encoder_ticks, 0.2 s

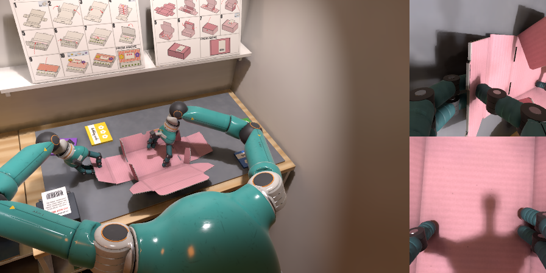R joints 93 51 -54 93 -90 83 -129, 544 -57 30, -1 34 -94, 99 15 4, 97, tips 0 -58 145, 12 57 146, -12 55 147. L joints 100 80 -76 95 -53 58 -62, 544 189 52, 3 -60 -80, 3 -80 60, 0, tips 0 5 142, 12 -9 145, -12 -9 145. Torso joints 371. Base. Camera -293 276 1024, 60 -40 -69, -44 -89 13
3110,2624,1437,3104,1019,2987,579,97,0,-58,145,12,57,146,-12,55,147,3180,2960,1180,3134,1443,2708,1346,0,0,5,142,12,-9,145,-12,-9,145,371,0,0,2048

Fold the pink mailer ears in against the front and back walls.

3095,2621,1428,3105,1005,2971,575,101,0,-58,145,12,57,146,-12,62,147,3273,2912,1137,3149,1329,2771,1488,0,0,-7,135,12,5,139,-12,5,138,371,0,0,2048
